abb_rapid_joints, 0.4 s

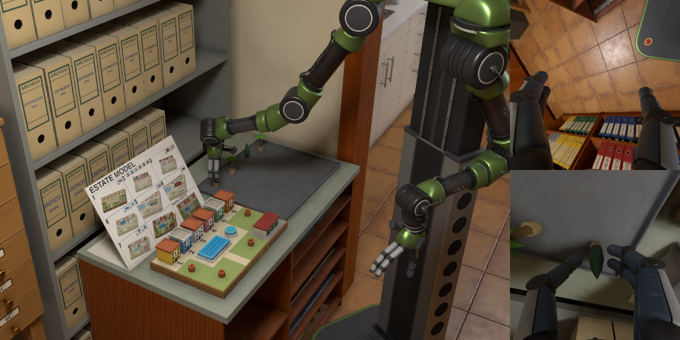R joints 46 24 48 -42 -70 -84, 381 -637 836, 0 0 -100, 61 79 0, 35, tips 0 -26 146, 12 26 147, -12 25 147. L joints -3 -41 125 0 -99 3, 236 215 923, 43 0 -90, -90 1 -43, 126, tips 0 75 145, 12 -74 147, -12 -74 147. Torso joints 792. Base. Camera 1261 1211 2095, -42 -74 -52, -87 49 0
T_ROB_R: MoveAbsJ [46.4,23.8,47.5,-42.3,-70.2,-84.4], vmax, fine, tool0;
T_ROB_R: g_MoveTo 34.8;
T_ROB_R: Set_thumb [0.0,-26.5,145.7];
T_ROB_R: Set_index [11.5,25.6,146.6];
T_ROB_R: Set_middle [-11.5,25.2,147.0];
T_ROB_L: MoveAbsJ [-2.7,-40.6,125.2,0.4,-98.9,2.5], vmax, fine, tool0;
T_ROB_L: g_MoveTo 126.1;
T_ROB_L: Set_thumb [0.0,75.2,145.4];
T_ROB_L: Set_index [11.5,-74.1,146.5];
T_ROB_L: Set_middle [-11.5,-74.1,146.5];
Set_torso [792.1];
Set_base [0.0,0.0,0.0];

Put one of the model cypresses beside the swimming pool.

T_ROB_R: MoveAbsJ [46.3,24.2,45.7,-42.7,-69.1,-83.2], vmax, fine, tool0;
T_ROB_R: g_MoveTo 34.5;
T_ROB_R: Set_thumb [0.0,-26.7,145.8];
T_ROB_R: Set_index [11.5,25.2,147.2];
T_ROB_R: Set_middle [-11.5,25.1,147.0];
T_ROB_L: MoveAbsJ [-2.8,-40.6,125.2,0.4,-98.9,2.6], vmax, fine, tool0;
Set_base [0.1,0.0,0.0];
